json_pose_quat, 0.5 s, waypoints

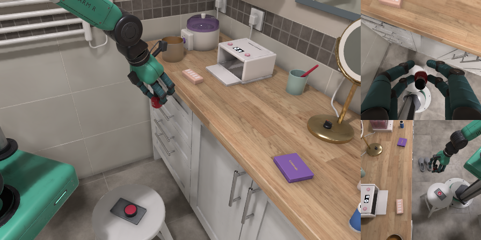R 282 447 983, 16 40 -90, 92 -38 0, 23, tips 18 -20 146, 18 20 147, -18 20 147, -18 -21 147. Camera 578 -205 1423, -27 75 -60, 94 33 0
{"arm": {"position": [0.282, 0.447, 0.983], "rotation": [0.123, -0.810, -0.543, -0.182], "gripper": 0.023, "thumb": [0.018, -0.020, 0.146], "index": [0.018, 0.020, 0.147], "middle": [-0.018, 0.020, 0.147], "ring": [-0.018, -0.021, 0.147]}}

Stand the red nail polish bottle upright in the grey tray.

{"arm": {"position": [0.182, 0.410, 0.925], "rotation": [0.137, -0.768, -0.603, -0.168], "gripper": 0.024, "thumb": [0.018, -0.019, 0.146], "middle": [-0.018, 0.013, 0.144], "ring": [-0.018, -0.013, 0.145]}}
